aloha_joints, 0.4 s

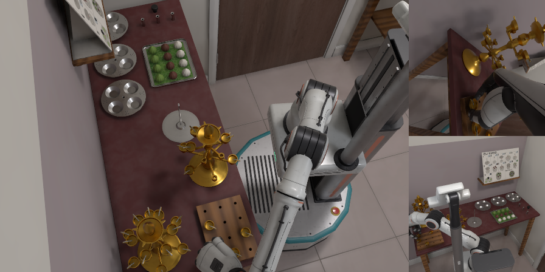R joints -64 52 64 -73 114 59, 437 469 42, -20 -36 -91, 83 -55 3, 14, tips 21 41 176, 22 91 178, 9 62 95, -14 58 85, -30 57 77. Torso joints 453. Base. Camera 497 717 1358, -3 -47 -88, -100 7 0
[-1.109, 0.902, 1.122, -1.268, 1.981, 1.038, 0.10, 0.021, 0.041, 0.176, 0.022, 0.091, 0.178, 0.009, 0.062, 0.095, -0.014, 0.058, 0.085, -0.030, 0.057, 0.077, 0.453, 0.000, 0.000, 0.000]

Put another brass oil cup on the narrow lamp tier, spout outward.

[-1.109, 0.890, 1.118, -1.280, 2.001, 1.018, 0.00, 0.021, 0.046, 0.176, 0.022, 0.089, 0.177, 0.009, 0.063, 0.094, -0.015, 0.059, 0.084, -0.030, 0.058, 0.076, 0.453, 0.000, 0.000, 0.000]
